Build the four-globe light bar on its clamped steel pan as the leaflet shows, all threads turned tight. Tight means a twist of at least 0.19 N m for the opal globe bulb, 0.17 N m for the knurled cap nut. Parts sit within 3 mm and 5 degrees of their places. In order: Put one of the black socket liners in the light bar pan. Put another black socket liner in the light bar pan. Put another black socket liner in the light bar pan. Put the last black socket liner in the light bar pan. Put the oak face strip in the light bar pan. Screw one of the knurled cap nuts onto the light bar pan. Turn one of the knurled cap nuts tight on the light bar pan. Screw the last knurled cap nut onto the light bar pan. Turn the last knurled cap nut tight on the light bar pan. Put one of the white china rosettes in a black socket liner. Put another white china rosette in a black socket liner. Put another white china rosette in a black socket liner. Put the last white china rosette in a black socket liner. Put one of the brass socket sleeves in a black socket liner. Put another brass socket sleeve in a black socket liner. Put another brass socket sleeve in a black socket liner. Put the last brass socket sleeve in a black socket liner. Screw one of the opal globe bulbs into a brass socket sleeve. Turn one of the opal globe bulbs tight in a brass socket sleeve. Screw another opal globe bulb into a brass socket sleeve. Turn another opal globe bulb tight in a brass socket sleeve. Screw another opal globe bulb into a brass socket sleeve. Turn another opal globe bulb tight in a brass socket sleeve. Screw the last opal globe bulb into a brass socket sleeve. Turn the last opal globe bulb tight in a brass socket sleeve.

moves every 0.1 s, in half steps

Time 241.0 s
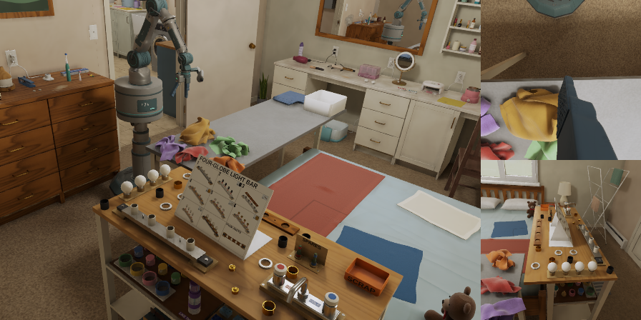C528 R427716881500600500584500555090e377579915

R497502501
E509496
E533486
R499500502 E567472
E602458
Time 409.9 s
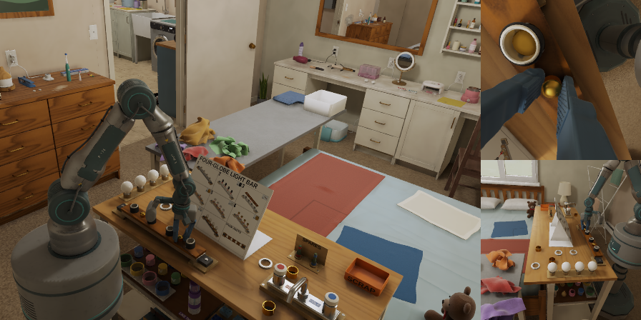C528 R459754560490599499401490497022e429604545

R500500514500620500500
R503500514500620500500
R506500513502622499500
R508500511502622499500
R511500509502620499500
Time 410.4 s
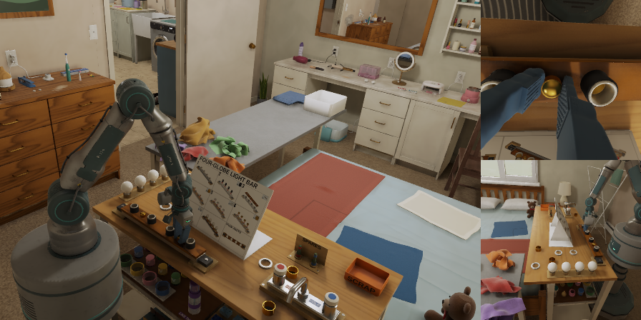C528 R460754563494599508449490585022e429604544

R512500507501620498500
R514500504501620498500
R514500501502618499500
R514500498502612498500
R511500496502604498500
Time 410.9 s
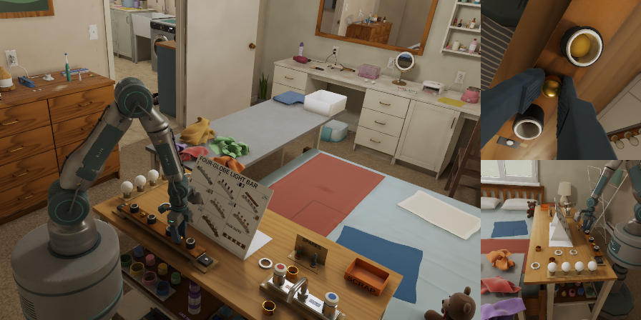C528 R463754563504600509546490588022e428603544

R510500494501596497500
R507500493502590499500
R506500492501588499500
R505500491501588498500
R505500491501584498500
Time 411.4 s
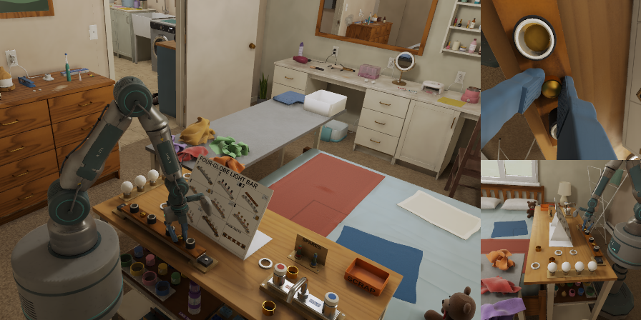C528 R465754562509600503595490529022e427603545

R504500491501576498500
R502500492500562498500
R500500496500536498500
hold
hold
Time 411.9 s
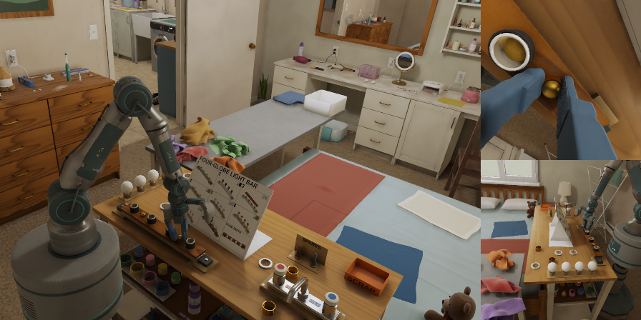C528 R465754560510599499599490494022e426603546

R500500498500500498510
R500500498500500498508
hold
hold
R498500500500498500500
R500500502500482500500
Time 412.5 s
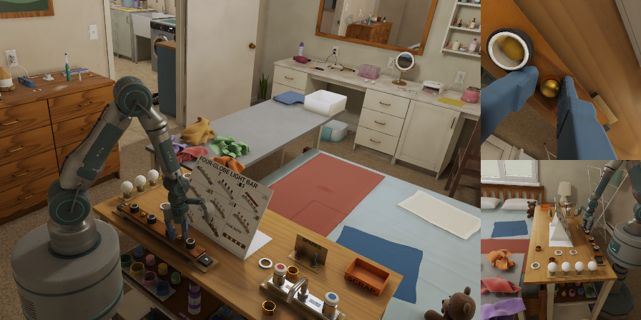C528 R466754560510599499599490494030e426603546

R502500504500458500500
R500494508500434500500
R497484510500418500500
R494476509500408500500
R492472510500404500500
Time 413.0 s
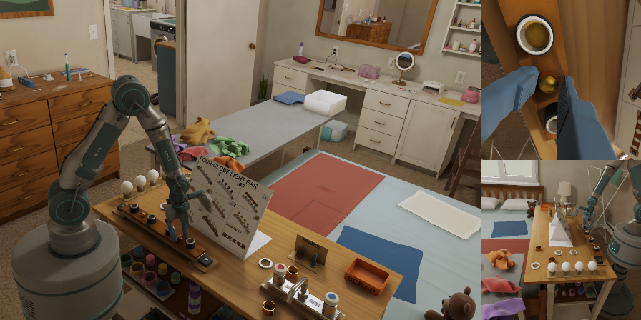C528 R466751562509599505587490549030e424601543

R490470510500400500500
R488476508500396500500
R484486506500392500500
R483494503500390500500
R483500500500390500500
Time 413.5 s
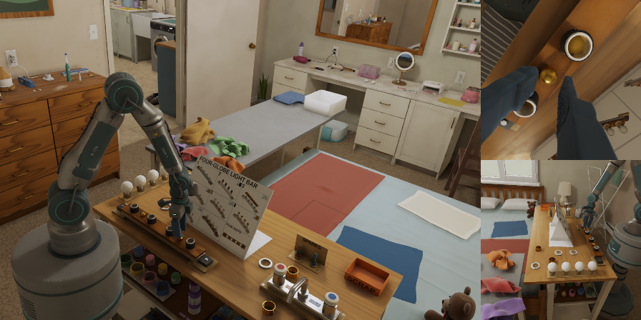C528 R463746564502600510515490598030e421598541

R485504496500390500500
R484510495500390500500
R485520492500390500500
R487530490500390500500
R489536487499390502500
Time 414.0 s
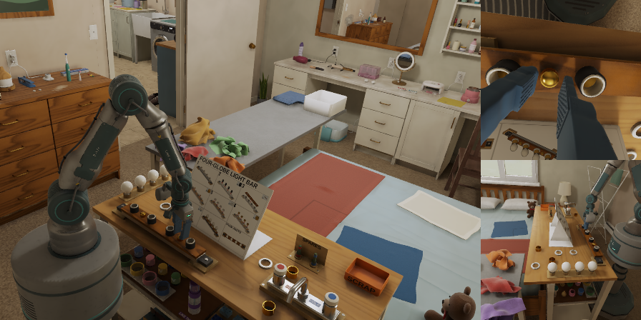C528 R460749563493599507428490568030e425601542

R490532487499394501500
R495522489500410500500
R499512492499432498486
R503508495500462498500
R500504496500486500500
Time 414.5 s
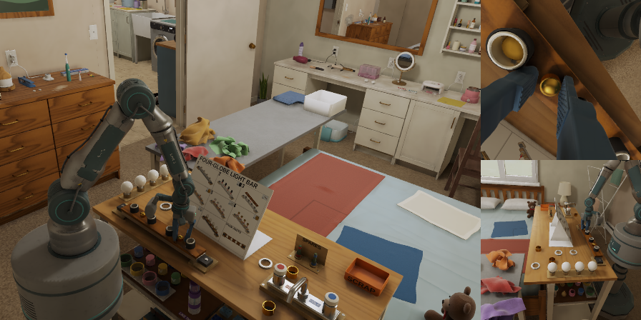C528 R459754561490599501401490507027e429604545

R498502498
hold
hold
R496500498500508500500
R498500500500528500490
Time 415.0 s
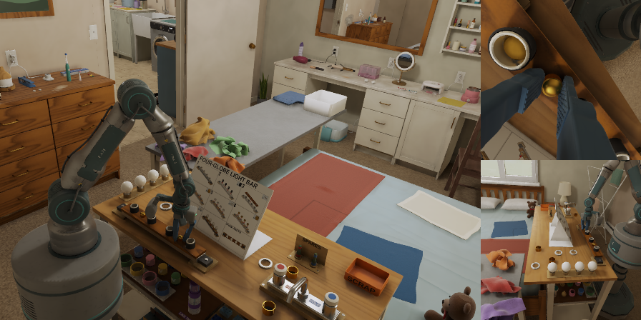C528 R459754561490599501401490508022e429604545

R500500504500554500500
R501500506500582500500
R504500507500598500500
R505500507500606500500
R506500506500606500500
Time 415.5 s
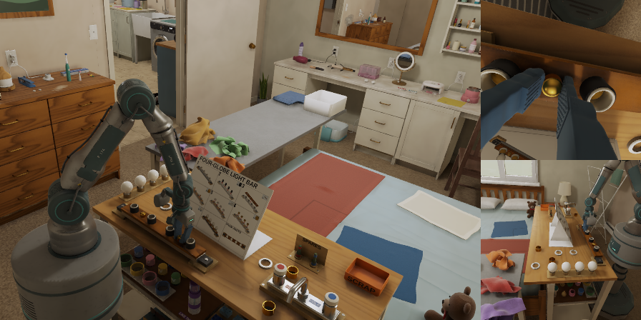C528 R460754563493599508433490574022e429604544

R507500505500606500500
R508500503500606500500
R508500502500606500500
R508500500501606498500
R510500499502608498500
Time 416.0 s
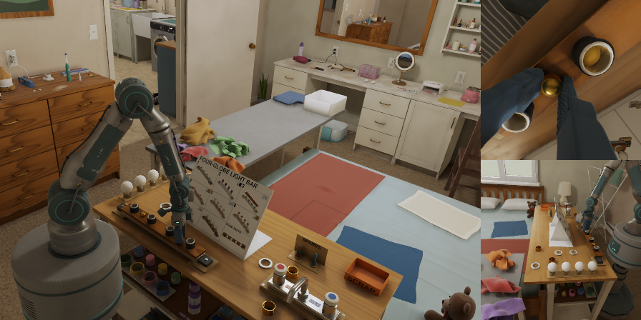C528 R463754564502600509517490598024e428603543

R510500497502606500490
R507502496502592499490
R505502496502570499500
R502502499502540499500
hold
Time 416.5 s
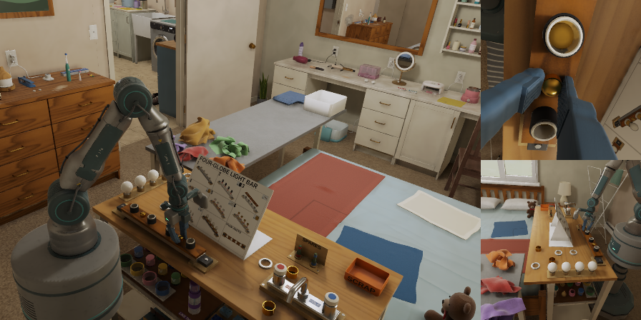C528 R465754563507599508569490572023e427603544

hold
hold
hold
R500502500500522500500
R501502499500542500500
R503502497501552499500
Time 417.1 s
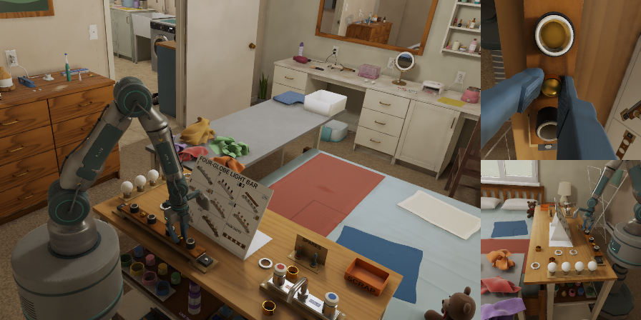C528 R465754562508600506580490559024e427602544

R503502497501548498500
R501502498501532498500
hold
hold
hold
R500502500500502500510
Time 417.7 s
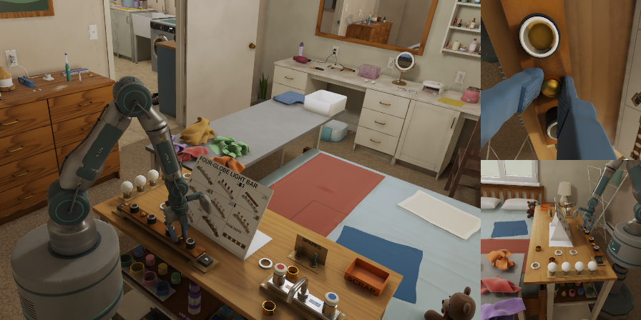C528 R465754562509599505590490543024e426602544

R500502500500502500507
hold
hold
R500490500
R502468501
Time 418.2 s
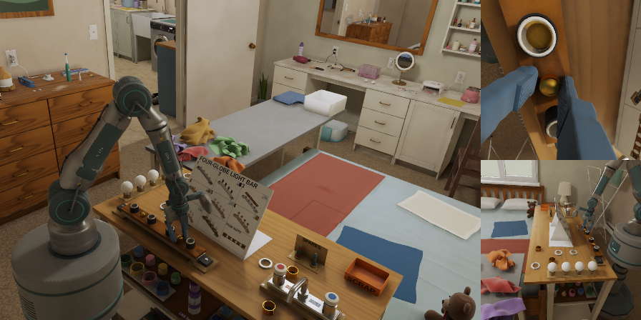C528 R465754562509599505590490542031e426602544

R500452504500498500540
R495448511500494500500
R484460530500486500500
R470474556500476500500
R454486587500464500500
